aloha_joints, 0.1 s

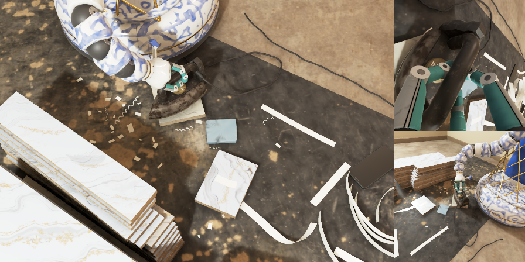R joints 52 -6 8 25 58 -33 -49, 371 -241 140, 34 61 -72, 93 -11 36, 3, tips 0 -15 147, -2 7 144, -3 -5 143. Torso joints 190. Camera 944 -930 1404, -30 39 -87, 82 57 -3
[0.906, -0.098, 0.141, 0.441, 1.007, -0.576, -0.853, 0.02, 0.000, -0.015, 0.147, -0.002, 0.007, 0.144, -0.003, -0.005, 0.143, 0.190]

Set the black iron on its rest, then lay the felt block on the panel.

[0.892, -0.095, 0.140, 0.432, 1.002, -0.570, -0.864, 0.06, 0.000, 0.002, 0.138, -0.015, -0.008, 0.132, 0.014, -0.008, 0.133, 0.191]
